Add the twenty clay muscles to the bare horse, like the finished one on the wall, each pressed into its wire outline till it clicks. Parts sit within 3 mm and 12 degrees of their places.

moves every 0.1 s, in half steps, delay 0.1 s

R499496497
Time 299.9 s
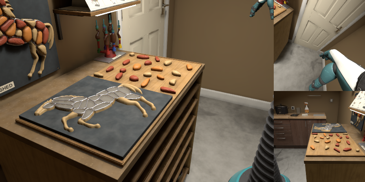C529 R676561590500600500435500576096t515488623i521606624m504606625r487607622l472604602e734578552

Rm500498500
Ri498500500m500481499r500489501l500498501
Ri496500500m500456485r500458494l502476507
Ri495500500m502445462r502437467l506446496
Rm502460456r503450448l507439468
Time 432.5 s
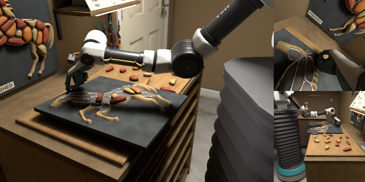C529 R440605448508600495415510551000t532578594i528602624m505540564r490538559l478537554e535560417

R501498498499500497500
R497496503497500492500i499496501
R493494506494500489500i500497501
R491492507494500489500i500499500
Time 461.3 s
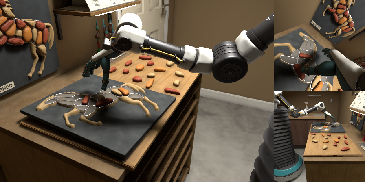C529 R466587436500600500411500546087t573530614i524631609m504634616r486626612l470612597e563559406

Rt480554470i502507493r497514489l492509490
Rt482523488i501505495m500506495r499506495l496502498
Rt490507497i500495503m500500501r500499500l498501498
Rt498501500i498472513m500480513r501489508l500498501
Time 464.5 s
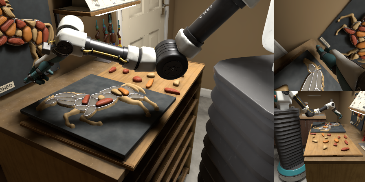C529 R421587426500600500405500530000t565595580i523580604m505584611r487579606l468569591e521559414

R499498515500504500500
R497500531500508500500
R494504554500514500500
R492506565500516500500
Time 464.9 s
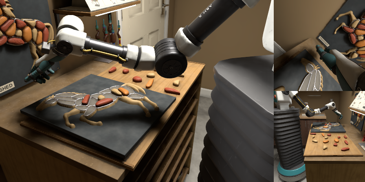C529 R420588429501600500406501533000t565595580i523580604m505584611r487579606l468569591e521558415

R491506574502518501500
R491508574502518501500
R492508565501518503500
R495508558499516502500
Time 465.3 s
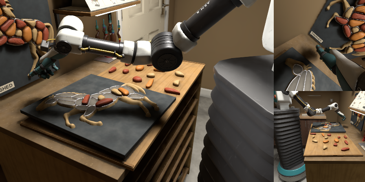C529 R418590443501600500410501544000t565595580i523580604m505584611r487579606l468569591e519555420

R497516540500510500500
R501524530502506501500
R502524518
R502516511
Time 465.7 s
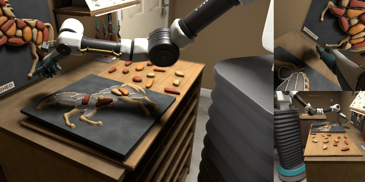C529 R417594451500600500413500549000t565595580i523580604m505584611r487579606l468569591e517552423

R502508505500502500500
R501502503
hold
hold
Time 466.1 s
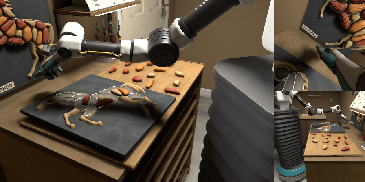C529 R417596453500600500414500550000t565595580i523580604m505584611r487579606l468569591e517552423

R503496497
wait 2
R504502491499492497500
R502508484498484495500
R502514477497478492500
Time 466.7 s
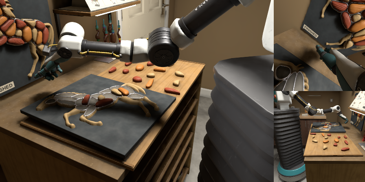C529 R417597452501600500412501548000t565595580i523580604m505584611r487579606l468569591e517552423

R500514477497476492500
R501518475495474492500
R501516475495474492500
R501516475497474490500
